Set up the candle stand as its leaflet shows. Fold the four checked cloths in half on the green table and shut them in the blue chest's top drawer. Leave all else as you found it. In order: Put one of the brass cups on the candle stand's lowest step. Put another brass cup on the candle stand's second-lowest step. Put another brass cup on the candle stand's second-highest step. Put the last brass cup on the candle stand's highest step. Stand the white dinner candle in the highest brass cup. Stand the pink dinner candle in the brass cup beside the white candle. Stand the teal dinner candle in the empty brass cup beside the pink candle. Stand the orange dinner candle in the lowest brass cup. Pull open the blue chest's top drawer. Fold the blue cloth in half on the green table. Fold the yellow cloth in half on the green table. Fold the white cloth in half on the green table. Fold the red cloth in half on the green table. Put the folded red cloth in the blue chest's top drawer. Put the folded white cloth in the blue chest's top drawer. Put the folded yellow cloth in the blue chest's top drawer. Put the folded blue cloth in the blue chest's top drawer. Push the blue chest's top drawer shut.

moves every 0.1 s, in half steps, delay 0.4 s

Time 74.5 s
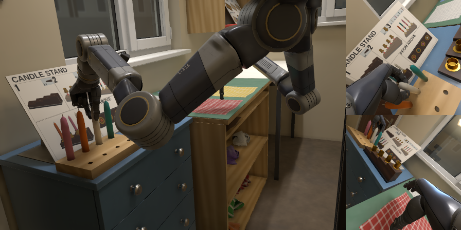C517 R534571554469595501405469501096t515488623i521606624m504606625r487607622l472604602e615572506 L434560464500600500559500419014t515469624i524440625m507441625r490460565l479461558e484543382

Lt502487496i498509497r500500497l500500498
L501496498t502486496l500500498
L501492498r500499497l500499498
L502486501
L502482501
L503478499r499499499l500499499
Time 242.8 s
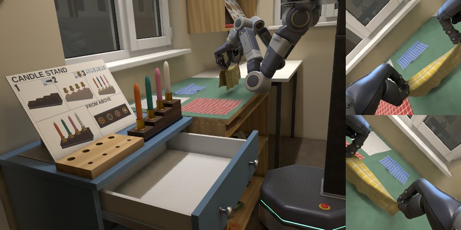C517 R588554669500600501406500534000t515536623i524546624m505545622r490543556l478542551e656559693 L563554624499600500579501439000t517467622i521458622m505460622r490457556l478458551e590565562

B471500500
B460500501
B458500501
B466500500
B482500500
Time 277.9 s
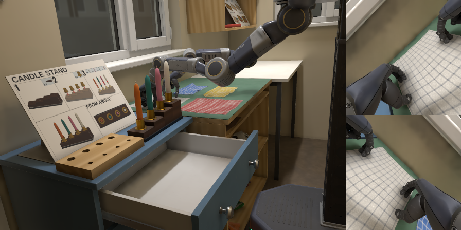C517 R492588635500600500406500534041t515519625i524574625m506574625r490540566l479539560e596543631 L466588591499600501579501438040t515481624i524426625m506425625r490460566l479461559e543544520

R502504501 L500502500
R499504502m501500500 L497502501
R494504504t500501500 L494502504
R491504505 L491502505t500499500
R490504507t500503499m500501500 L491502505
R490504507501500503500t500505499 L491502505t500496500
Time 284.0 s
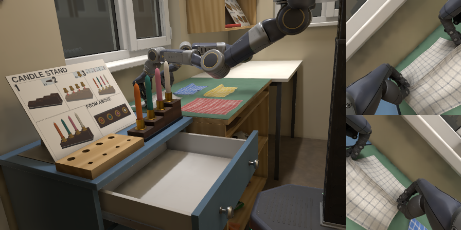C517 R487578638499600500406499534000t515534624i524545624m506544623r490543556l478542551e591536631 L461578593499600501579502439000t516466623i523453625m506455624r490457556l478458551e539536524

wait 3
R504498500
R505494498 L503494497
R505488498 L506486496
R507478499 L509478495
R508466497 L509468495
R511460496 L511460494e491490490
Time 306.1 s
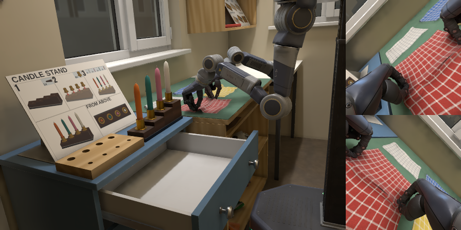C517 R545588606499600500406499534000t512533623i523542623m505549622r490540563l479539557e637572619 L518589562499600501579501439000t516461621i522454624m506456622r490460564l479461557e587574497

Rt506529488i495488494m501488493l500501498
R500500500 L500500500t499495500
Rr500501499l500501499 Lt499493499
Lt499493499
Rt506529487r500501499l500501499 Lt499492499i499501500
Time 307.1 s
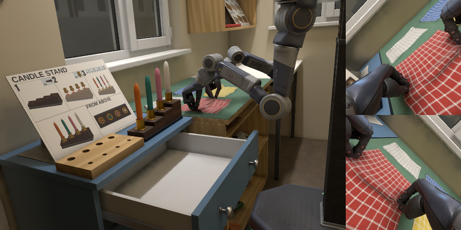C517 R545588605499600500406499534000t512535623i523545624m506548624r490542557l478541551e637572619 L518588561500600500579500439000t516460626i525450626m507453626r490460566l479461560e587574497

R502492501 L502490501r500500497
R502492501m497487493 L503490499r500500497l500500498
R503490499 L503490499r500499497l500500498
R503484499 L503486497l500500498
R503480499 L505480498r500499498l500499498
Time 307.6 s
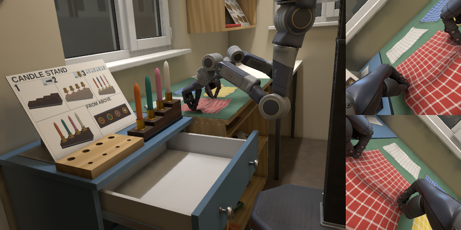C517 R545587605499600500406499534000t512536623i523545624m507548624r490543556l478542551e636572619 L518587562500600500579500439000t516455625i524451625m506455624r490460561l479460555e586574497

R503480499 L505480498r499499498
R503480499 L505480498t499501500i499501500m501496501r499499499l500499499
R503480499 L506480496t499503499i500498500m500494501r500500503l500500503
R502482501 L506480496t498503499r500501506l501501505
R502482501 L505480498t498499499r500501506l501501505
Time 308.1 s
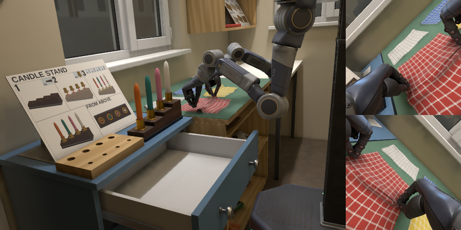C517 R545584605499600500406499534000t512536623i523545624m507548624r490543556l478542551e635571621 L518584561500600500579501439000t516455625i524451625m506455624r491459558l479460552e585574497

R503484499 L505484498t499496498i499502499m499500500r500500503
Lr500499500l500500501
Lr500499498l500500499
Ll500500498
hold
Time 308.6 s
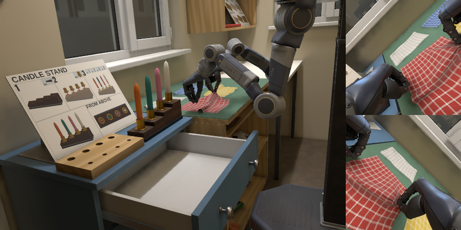C517 R545578605499600500406499534000t512536623i523545624m507548624r490543556l478542551e632569623 L520578561499600500579501439000t516457624i525448626m506451624r490460563l479460557e582573497

hold
L504500500t499502500i500498500m500495501r500500501l500500501
L509502500t499514501i502489501m500484502r500500502l500500502
L513506499t499521501i501482501m500479502r500502503l501501503
L515508500t499522500i501481500m501480500r500501503l501501503
L518508499t500513500i499487500l500500502
L518508499r500500502
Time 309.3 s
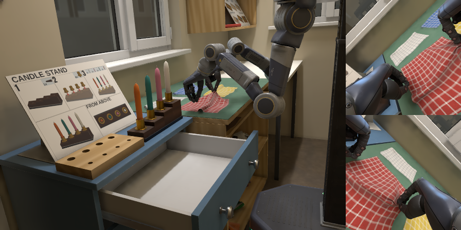C517 R545578605499600500406499534000t512536623i523545624m507548624r490543556l478542551e631569623 L520578561500600500579500439000t515458623i524447625m505448625r490459562l478460556e582573497

L518508499i499498499
L515510500t501500500i499500499m501500500r500500501
L511514500
L507516499
L503518497
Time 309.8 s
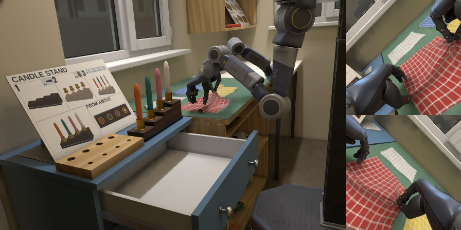C517 R545578605499600500406499534000t512536623i523545624m507548624r490543556l478542551e631569623 L524580561500600500579500439041t514481624i525425626m506425625r490460566l479461559e587574498

L503518499
L503514499
L500510500
L500508500
L501508498
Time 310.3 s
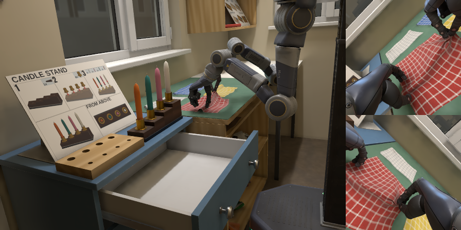C517 R545578605499600500406499534000t512536623i523545624m507548624r490543556l478542551e631569623 L526584561500600500579501438041t515481624i524426625m507425625r490460566l478461559e592575498

L501506498
L503506499
hold
hold
hold
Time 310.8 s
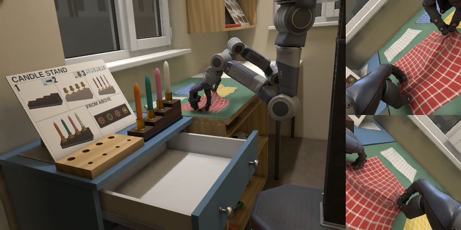C517 R545578605499600500406499534000t512536623i523545624m507548624r490543556l478542551e631569623 L526588561500600500579500439041t515481624i524426625m507425625r490460566l478461559e595576498

Lt500499500i500501500m500502500
Lt500496500i500505500m500505500
hold
Lt500496500i500505500m500505500
Lt500496500i500505500m500505500
Lt500496500i500505500m500505500
Lt500496500i500505500m500506500
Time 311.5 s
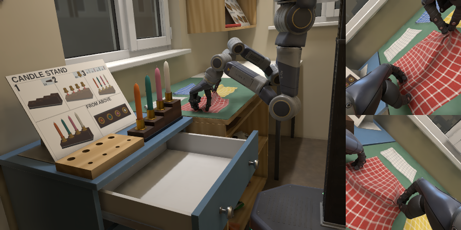C517 R545578605499600500406499534000t512536623i523545624m507548624r490543556l478542551e631569623 L526588561500600500579500439036t515479624i524429625m507428625r490460566l478461559e596576498

Lt500495500i500505500m500506500
Lt500495500i500505500m500506499
Lt500495500i500505500m500507499
Lt500495500i500505500m500506499
Lt500495500i500505500m500505500
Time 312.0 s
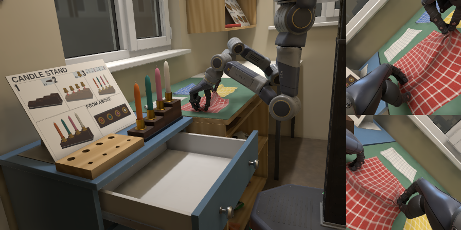C517 R545578605499600500406499534000t512536623i523545624m507548624r490543556l478542551e631569623 L526588561499600500579501439025t515475624i524436625m507433626r490460566l478461559e596576498

Lt500494500i500506500m500505500
Lt500493499i500506500m500505500
Lt500497499i500506500m499506500
Li499506499m499506500
Lm500507499
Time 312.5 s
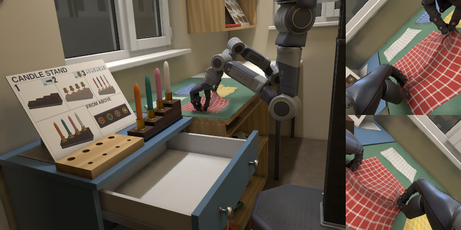C517 R545578605499600500406499534000t512536623i523545624m507548624r490543556l478542551e631569623 L526588560500600500579500439012t515470625i524444626m507442625r490460566l478461559e596576498

Lt501490497i498504498m500504497
Lt502478493i497509496m499509494r500500497l500500498
L501502498t503468487i496513494m498514492l501500497
Lt503469486i496514493m498515491r500500497
Lt503471487r500500497l501499498
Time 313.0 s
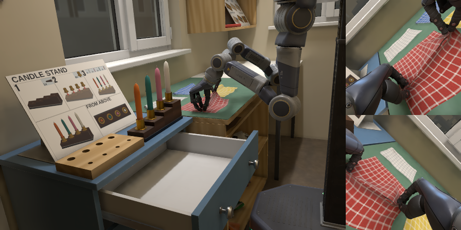C517 R545578605499600500406499534000t512536623i523545624m507548624r490543556l478542551e631569623 L526588561499600500579501438005t515469625i524451625m507447626r490460566l478461559e595576498

Li495517492m498510494r500500497l501500498
Lr500500497l500500498
Lt502472487m497511494r500500497l500500498
Lm497512494l500500498
L501504498r500499498l500499498
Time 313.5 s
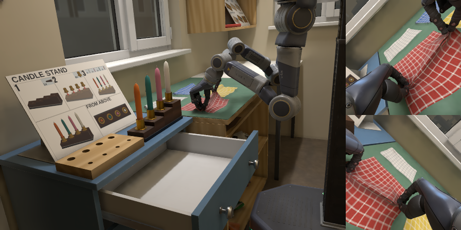C517 R545578605499600500406499534000t512536623i523545624m507548624r490543556l478542551e631569623 L526588561500600500579500439000t516462623i523449626m508451623r490460562l479460556e595576498

Ll500499498
Lr500499498
Lr499499499l500499499
Lr499499499
L500504500r500498499
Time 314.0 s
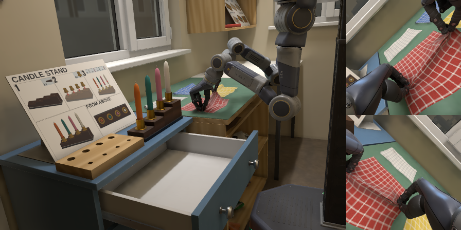C517 R545578605499600500406499534000t512536623i523545624m507548624r490543556l478542551e631569623 L526588561500600500579500439000t517461623i525450626m505454623r490459558l479459552e595576498

hold
L501504498r500499499
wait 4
L501500498
L500498500
L500494500
L500492500
L500490500
L501490498
R503494499 L501488498t502472487
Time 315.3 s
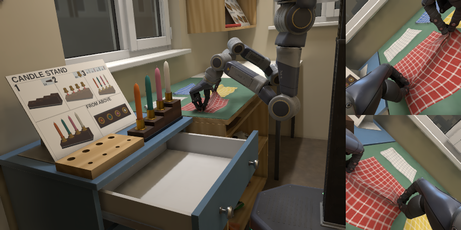C517 R545578605499600500406499534000t512536623i523545624m507548624r490543556l478542551e631569623 L526588561500600500579500439000t517461623i525450626m505454623r490457556l478458551e595576498

R503488499 L500484500
R503480499 L498476499
R504474500 L496468498
R504472500 L496464498
R504472500 L495462498
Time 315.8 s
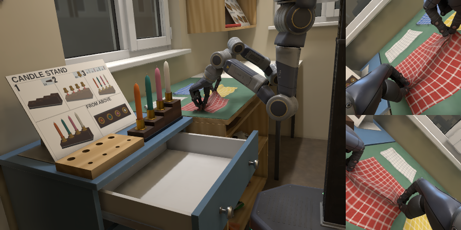C517 R546577605499600500406499534000t512536623i523545624m507548624r490543556l478542551e631569624 L526585561500600500579500439000t517461623i525450626m505454623r490457556l478458551e593575498

R504470500 L496462498
R504470500 L497462497
R503470499e477482518 L497462497
R503472499 L496460498
R504472502 L498462499e454484500
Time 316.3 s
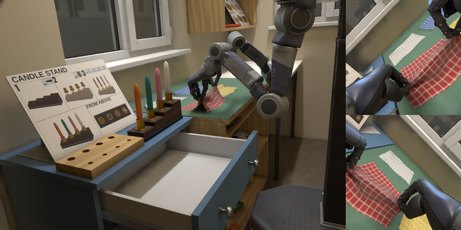C517 R546570605499600500406499534000t512536623i523545624m507548624r490543556l478542551e627567626 L525576561500600500579501439000t517461623i525450626m505453623r490457556l478458551e585574498

R504470500 L499462497e457482499
R504470500 L497462497
R504470502 L496462498
R504470502 L498462499
R504472500 L497462497
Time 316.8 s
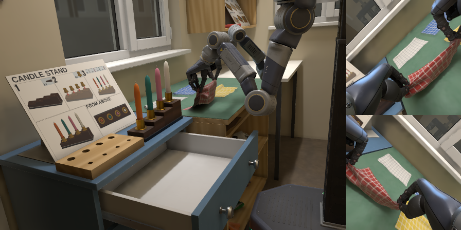C517 R546563605499600500406499534000t512536623i523545624m507547624r490543556l478542551e621563630 L524567561500600500579501439000t517461623i525450626m505453623r490457556l478458551e574571499

R504472502 L497462497
R504472502 L499462497
R504478502 L499472497
R502486501t506529487 L499484497
L499492497
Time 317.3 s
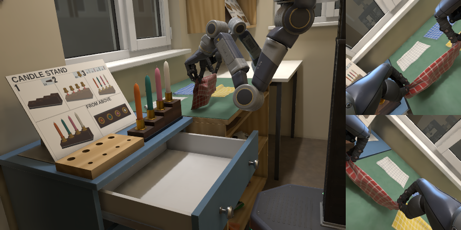C517 R547554605499600500406499534000t512536623i523545624m507547624r490543556l478542551e615559631 L523556561500600500579501439000t517461623i525449626m505453623r490457556l478458551e564566500

hold
R504500502
hold
hold
hold
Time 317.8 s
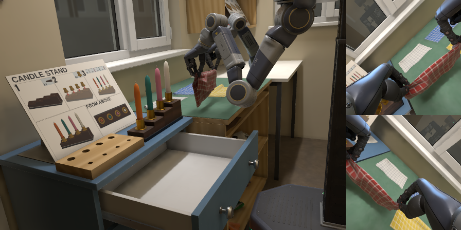C517 R547550605499600500406499534000t512536623i523545624m507547624r490543556l478542551e611556632 L523550561500600500579501438000t517461623i525449626m505453623r490457556l478458551e558562502

hold
hold
hold
hold
hold
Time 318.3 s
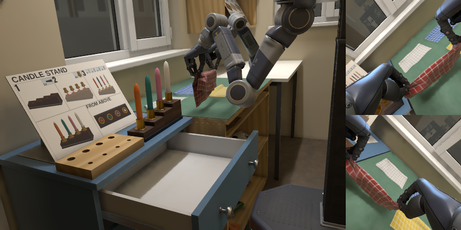C517 R547550605499600500406499534000t512536623i523545624m507547624r490543556l478542551e611556632 L523550561500600500579500438000t517461623i525449626m505453623r490457556l478458551e558562502

hold
B493500500
B478501500
R507498499500500500500 B464502500
B457502500
B459502500
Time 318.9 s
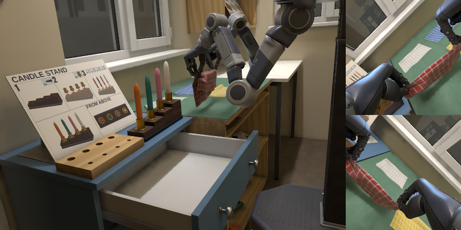C517 R547550605499600500406499534000t512536623i523545624m507547624r490543556l478542551e611556632 L523550561500600500579500438000t517461623i525449626m505453623r490457556l478458551e558562502

B470502500
B487501500
hold
hold
hold
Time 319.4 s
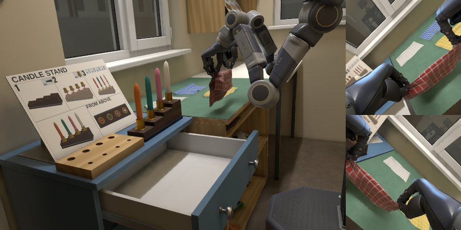C517 R566549594498600500406498535000t512536623i523545624m507547624r490543556l478542551e627556624 L542550550499600501579501438000t517461623i525449626m505453623r490457556l478458551e574562493

hold
hold
hold
hold
hold
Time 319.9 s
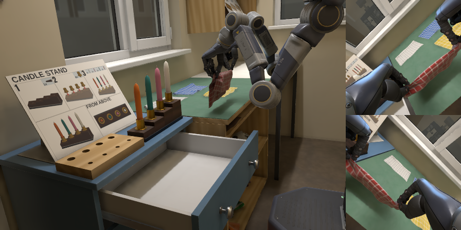C517 R565551595499600500406500535000t512536623i523545624m507547624r490543556l478542551e630556622 L541551551500600500579500438000t517461623i525449626m505453623r490457556l478458551e577562492

hold
R503498499 L503498499
hold
R502502501 L501500498
R502506501 L501504498
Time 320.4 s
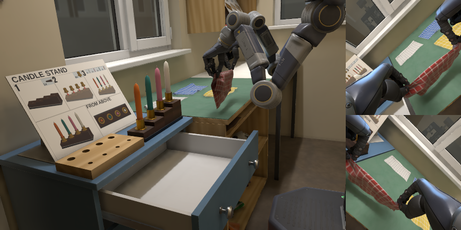C517 R565550594499600500406499535000t512536623i523545624m507547624r490543556l478542551e630556622 L541550551500600500579500438000t517461623i525449626m505453623r490457556l478458551e577562492

R501512503 L499512497
R501520503 L496520498
R498528504 L496526500
R493532506 L490530502
R489532510 L485532504
